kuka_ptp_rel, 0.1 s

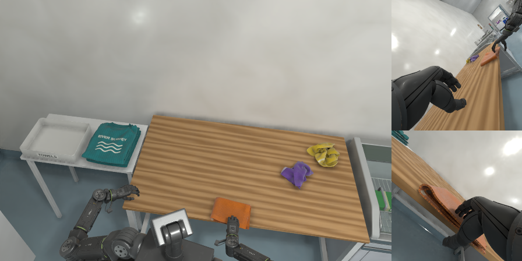R joints 40 52 -88 113 -30 -54 98, 499 -159 11, 49 9 -87, 85 16 49, 58, tips 13 4 105, 17 75 105, 3 75 105, -11 75 102, -24 77 91. L joints -24 54 22 99 -54 53 102, 435 366 126, 39 -42 -82, -56 60 -58, 24, tips 12 -21 104, 18 -58 105, 3 -58 105, -11 -58 102, -23 -60 92. Torso joints 738. Base. Camera -393 -199 1651, 67 19 -72, 31 -95 3

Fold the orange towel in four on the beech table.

R: GRIP(58.2)
R: SET_middle({middle_x 0.0, middle_y 1.2, middle_z 1.1})
